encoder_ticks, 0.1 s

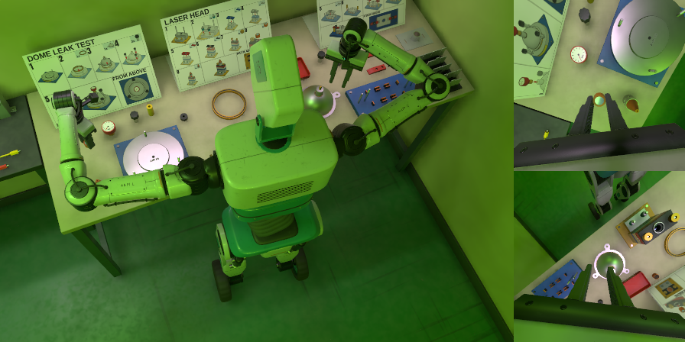R joints 128 75 -101 122 -68 107 89, 329 -333 1111, 0 0 -100, 64 77 0, 35. L joints 85 90 -79 92 -90 96 -52, 373 559 996, 1 1 -100, -81 -58 -1, 27. Torso joints 397. Base. Camera -540 285 2506, 39 -16 -91, -28 -96 5
3507,2906,894,3441,1276,3260,3059,35,3020,3067,1144,3097,1021,3135,1460,27,397,0,0,2048

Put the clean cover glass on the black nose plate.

3507,2906,894,3441,1276,3259,3059,35,3012,3062,1159,3210,1042,3144,1580,22,397,0,0,2048
